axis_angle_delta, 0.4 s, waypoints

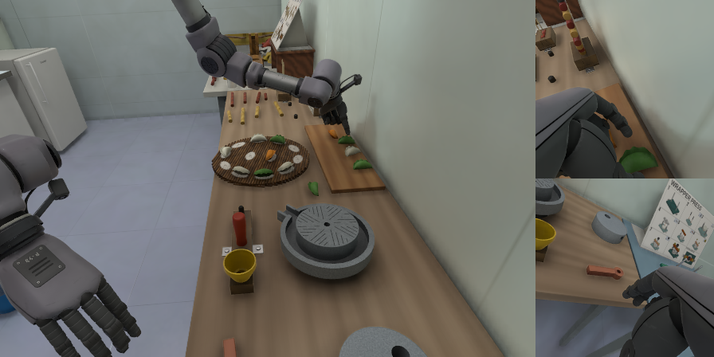R 343 -291 108, 0 0 -100, 100 0 0, 96, tips 15 -12 123, 26 105 124, 5 106 125, -16 106 122, -40 102 103. L 448 546 66, 42 2 -91, 48 -85 20, 27, tips 15 -18 124, 23 -75 125, 5 -43 74, -11 -40 66, -27 -37 59. Base. Camera 677 -385 483, -42 73 -54, 88 47 -4

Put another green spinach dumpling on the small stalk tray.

right position: 0.0 0.0 0.0; rotation: 0.53 0.85 0.07 0.1
left position: 0.2 0.1 -2.7; rotation: 0.28 -0.36 0.89 0.7; gripper: 2.6; thumb: 0.0 -0.2 0.0; index: 0.0 0.1 0.0; middle: 0.0 0.0 0.0; ring: 0.0 0.0 0.0; little: 0.0 0.0 0.0
